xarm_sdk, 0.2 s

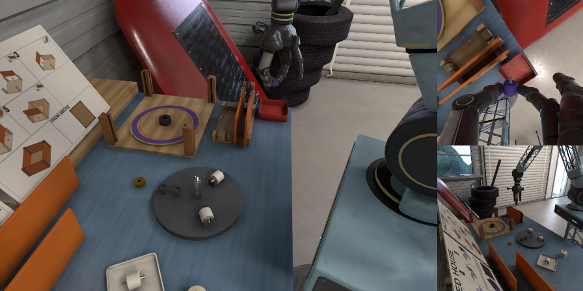R 460 -351 964, 0 1 -100, -33 -94 -1, 23, tips 0 -24 176, 30 94 177, 0 22 178, -30 95 176. Camera 188 466 1383, 39 -67 -64, -86 -51 0
arm.set_servo_cartesian([459.9, -351.5, 963.8, -179.4, 0.3, -19.4])
arm.set_gripper_position(126)
arm.move_thumb(0.0, -23.9, 175.9)
arm.move_index(30.3, 94.3, 176.5)
arm.move_middle(0.0, 22.0, 177.8)
arm.move_ring(-30.3, 94.9, 176.2)

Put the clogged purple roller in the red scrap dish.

arm.set_servo_cartesian([457.6, -369.3, 914.7, -179.7, -0.1, -23.9])
arm.set_gripper_position(45)
arm.move_thumb(0.0, -16.8, 173.3)
arm.move_index(30.3, 94.2, 176.6)
arm.move_middle(0.0, 10.3, 174.3)
arm.move_ring(-30.3, 94.9, 176.1)
